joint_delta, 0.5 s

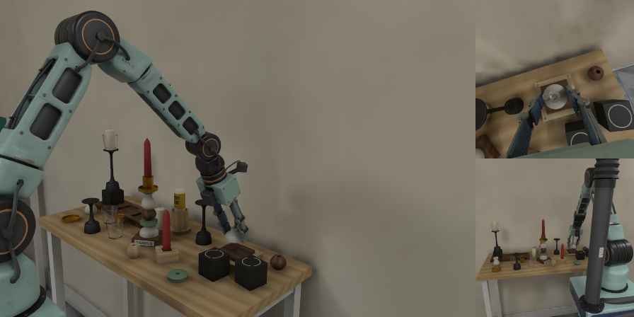R joints -8 28 -11 108 13 20 -10, 613 -11 80, 42 -2 -91, -2 -100 1, 55. Torso joints 245. Base. Camera -158 -708 517, 73 65 -22, 67 -74 3

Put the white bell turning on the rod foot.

R517536521509512453487519 B500500500
